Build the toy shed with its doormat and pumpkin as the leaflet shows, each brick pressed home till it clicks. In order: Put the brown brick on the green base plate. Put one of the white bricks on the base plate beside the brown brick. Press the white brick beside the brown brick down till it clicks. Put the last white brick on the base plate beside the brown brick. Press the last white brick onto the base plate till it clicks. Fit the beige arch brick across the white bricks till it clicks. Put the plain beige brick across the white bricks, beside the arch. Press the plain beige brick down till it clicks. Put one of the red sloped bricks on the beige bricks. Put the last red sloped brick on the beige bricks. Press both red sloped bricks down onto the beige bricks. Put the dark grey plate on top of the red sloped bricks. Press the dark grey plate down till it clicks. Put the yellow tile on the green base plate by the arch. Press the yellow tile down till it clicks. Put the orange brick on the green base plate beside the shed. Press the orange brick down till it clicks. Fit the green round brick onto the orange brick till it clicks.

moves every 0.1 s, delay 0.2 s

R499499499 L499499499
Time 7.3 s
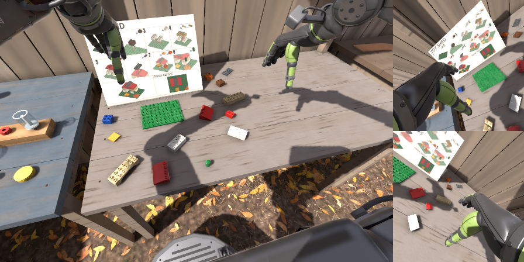C550 R560571358500600500474500597096t515488623i521606624m504606625r487607622l472604602e613512274 L455559345500600501526501403096t515512623i521394624m504394625r487393622l472396602e402537279

hold
Ri501500500r500489501l500498501
Ri502500500m501500500r500458494l502476507
Rm502500500r502436467l506446496
Rm502500500r503449447l507439468
Ri501500500r502476456l504462454
Rl502488463
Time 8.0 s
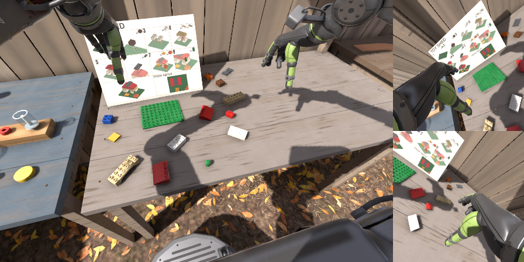C550 R560571358500600500474500597096t515488623i523605624m505606625r488563614l474578609e613512274 L455559345500600500526500403096t515512623i521394624m504394625r487393622l472396602e402537279

Rl500500483
Rr500501495l501500494
R500496499r500500498 L500497498
R500492499r500500498e500494500 L500493498e500494500
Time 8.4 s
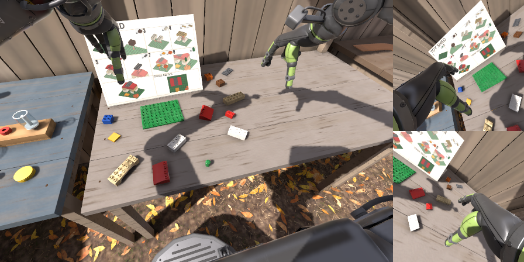C550 R560571358500600500474500597096t515488623i524605624m506606625r490539570l479539562e613512274 L455559345500600500526500403096t515512623i521394624m504394625r487393622l472396602e402537279

R499486498r500500498e500487500 L499486499e500487500
R499480498r500500498e500481500 L499480499e500482500
R499476499e500479500 L499476499e501478500
R499473499e500478500 L499473499e501476500
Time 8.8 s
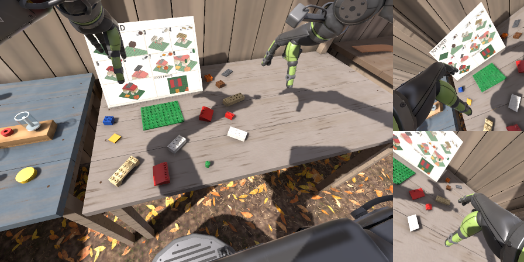C550 R560570358500600500474500597096t515488623i524605624m506606625r490540567l479539559e613511274 L455558345500600500526500403096t515512623i521394624m504394625r487393622l472396602e402535279

R499474499e500478500 L499475499e501477500
R500477499e500479500 L500477498e500479500
R500479498e500480500 L500479498e500480500
R499479498e500480500 L499479499e500480500
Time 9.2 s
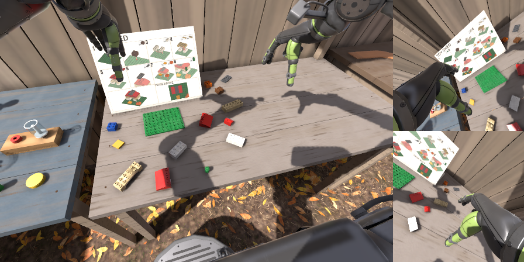C550 R560569358500600500474500597096t515488623i524605624m506606625r490540566l479539559e613512274 L455557345500600500526500403096t515512623i521394624m504394625r487393622l472396602e402536279

R499480498e500480501 L499480499e500481500
R499478499e500479501 L499478499e500480500
R499478499e500479501 L499478498e500479500
R499478499e500479500 L499478498e500479500
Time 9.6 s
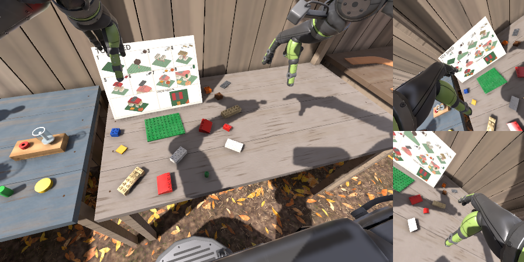C550 R560569358500600500474500597096t515488623i524605624m506606625r490540566l479539559e613512274 L455557345500600500526500403096t515512623i521394624m504394625r487393622l472396602e402536279

R499478498e500480500 L499478499e500479500
R499479498e500480500 L499479499e500480500
R499479499e500480501 L500480498e500481501
R500480499e500479501 L499481498e500481501
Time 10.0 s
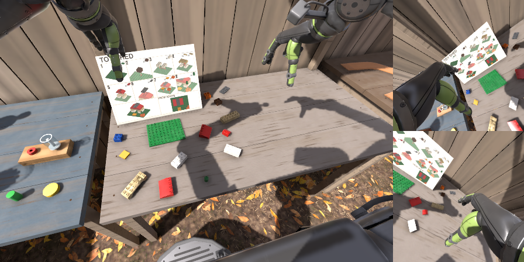C550 R560569358500600500474500597096t515488623i524605624m506606625r490540566l479539559e613512274 L455557345500600500526500403096t515512623i521394624m504394625r487393622l472396602e402536279

R500484499e500480501 L499484499e499483500
R499490498e500488501 L499491499e499489500
R499496498
hold
